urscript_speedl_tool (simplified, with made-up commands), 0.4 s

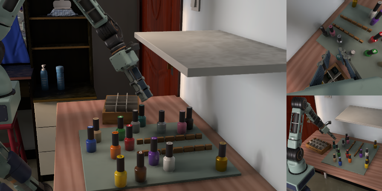R 7 401 1294, 51 83 -24, -42 0 -91, 35. Base. Camera 536, 0 30 95, 100 0 0

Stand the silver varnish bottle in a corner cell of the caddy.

speedl(in_tool([0.123, 0.068, 0.080, -0.21, -0.22, 0.35]), a=5)
rq_move(190)
set_base([0.000, 0.000, 0.000])
